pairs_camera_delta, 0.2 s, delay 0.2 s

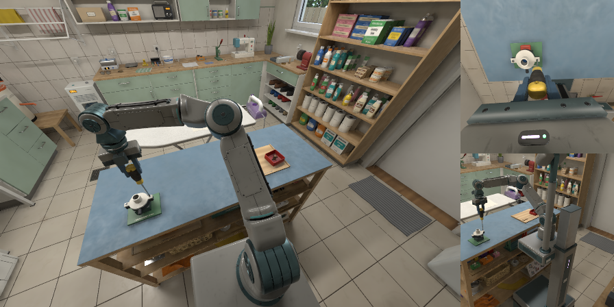R -367 69 582, 1 75 66, 90 -29 31, 31. Base. Head -18 44. Camera 709, 0 -72 -70

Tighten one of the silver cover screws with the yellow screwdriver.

position x=-1 y=+2 z=+2 rotation rx=+0.0 ry=+23.7 rz=+22.3 grip=-9 | base forward=+0 left=+0 turn_left=+0.0
